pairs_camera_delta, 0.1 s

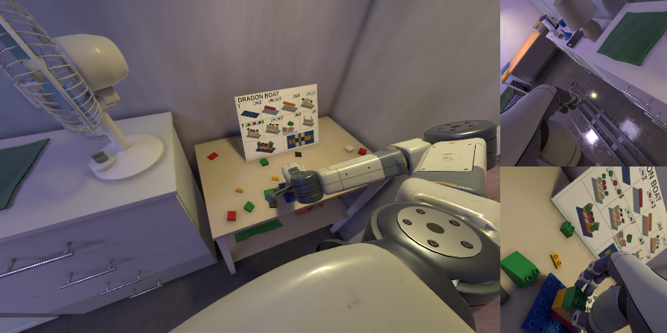R 163 64 659, 29 46 84, -27 -81 53, 25, tips 14 26 124, 24 67 126, 5 65 124, -10 43 56, -22 42 50. L -344 23 87, -1 71 70, 100 -2 4, 96, tips 15 12 123, 21 -106 124, 4 -106 125, -13 -107 122, -28 -104 102. Base. Head -29 48. Camera 602, 0 -67 -74

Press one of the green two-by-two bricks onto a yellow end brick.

R: position x=+3 y=+4 z=+4 rotation rx=-1.1 ry=+0.1 rz=+0.0 grip=-15 thumb thumb_x=+3 thumb_y=+23 thumb_z=-7 index index_x=-2 index_y=-13 index_z=-4 middle middle_x=+0 middle_y=-11 middle_z=-3 ring ring_x=+0 ring_y=+0 ring_z=+0 little little_x=+1 little_y=-1 little_z=+0 | L: position x=+1 y=-2 z=+1 rotation rx=-0.1 ry=+0.0 rz=+0.0 | base forward=+0 left=+0 turn_left=+0.0 | head pan=+0.1 tilt=+0.0
